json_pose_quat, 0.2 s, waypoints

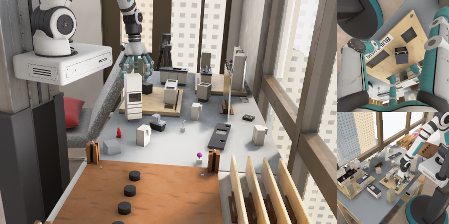R 197 377 98, 12 -4 -99, 97 20 11, 97, tips 0 -56 146, 110 -36 132, 33 46 146, -33 46 146, -113 -36 129. Base. Camera 851 -969 518, -32 87 -37, 93 36 4
{"arm": {"position": [0.197, 0.377, 0.098], "rotation": [0.062, 0.631, 0.773, 0.023], "gripper": 0.097, "thumb": [0.000, -0.056, 0.146], "index": [0.110, -0.036, 0.132], "middle": [0.033, 0.046, 0.146], "ring": [-0.033, 0.046, 0.146], "little": [-0.113, -0.036, 0.129]}, "base": [0.000, 0.000, 0.000]}

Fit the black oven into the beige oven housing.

{"arm": {"position": [0.193, 0.384, 0.098], "rotation": [0.076, 0.714, 0.695, 0.039], "index": [0.114, -0.037, 0.128], "little": [-0.114, -0.036, 0.129]}}
